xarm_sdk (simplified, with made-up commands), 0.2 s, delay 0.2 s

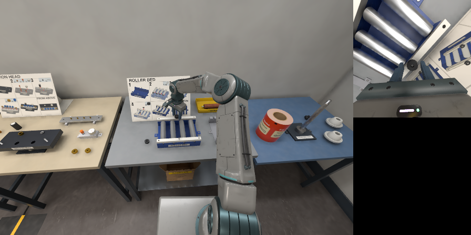R 652 143 87, 1 1 -100, 69 73 1, 44. Base. Camera 4 149 726, 70 0 -71, -1 -100 0
arm.set_servo_cartesian([652.1, 143.4, 86.5, 179.4, 0.2, 136.7])
arm.set_gripper_position(343)
base.move(0.0, 0.0, 0.0)

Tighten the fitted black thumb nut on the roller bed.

arm.set_servo_cartesian([652.2, 143.8, 85.7, 179.9, 0.4, 191.4])
